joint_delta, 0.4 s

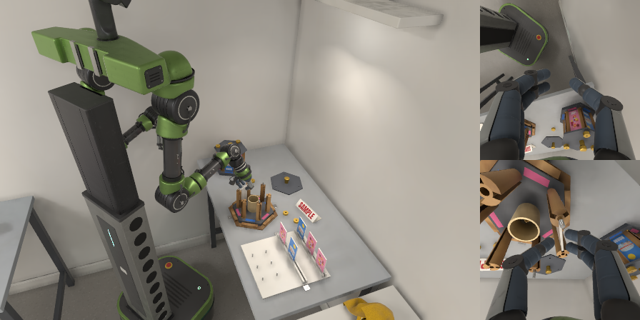R joints 4 -17 118 -32 -88 -85, 404 -281 995, 27 12 -96, 7 99 14, 16, tips 0 -17 145, 12 16 146, -12 16 146. L joints -10 -25 135 -25 -78 -142, 350 220 1068, 0 0 -100, 87 50 0, 29, tips 0 24 145, 12 -23 147, -12 -23 147. Torso joints 822. Base. Camera -539 -930 2020, 65 47 -60, 59 -81 1

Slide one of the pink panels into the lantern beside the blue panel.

R646508557501427523504t500498500i500503500m500502501 Lt500499500i500500500m500500500 B500500500
